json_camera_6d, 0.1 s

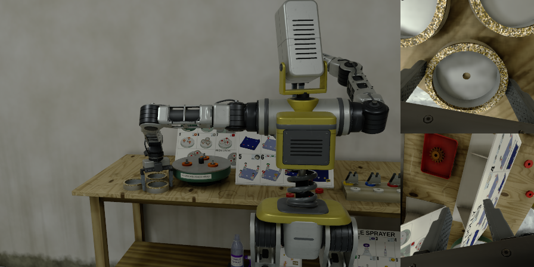R 444 -160 1766, 3 98 22, 28 20 -94, 45. L -187 229 1697, 3 98 21, 94 -10 33, 110. Base. Camera 594, -3 -98 -21
{"right": {"position": [0.444, -0.160, 1.766], "rotation": [0.960, -0.092, 0.266, 0.279, 0.202, -0.939], "gripper": 0.045}, "left": {"position": [-0.187, 0.229, 1.697], "rotation": [-0.344, -0.189, 0.920, 0.938, -0.103, 0.330], "gripper": 0.110}, "base": [0.000, 0.000, 0.000]}

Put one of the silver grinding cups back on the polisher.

{"right": {"position": [0.444, -0.160, 1.766], "rotation": [0.960, -0.091, 0.266, 0.279, 0.202, -0.939], "gripper": 0.045}, "left": {"position": [-0.187, 0.232, 1.698], "rotation": [-0.344, -0.190, 0.919, 0.938, -0.103, 0.330], "gripper": 0.110}, "base": [0.000, 0.000, 0.000]}
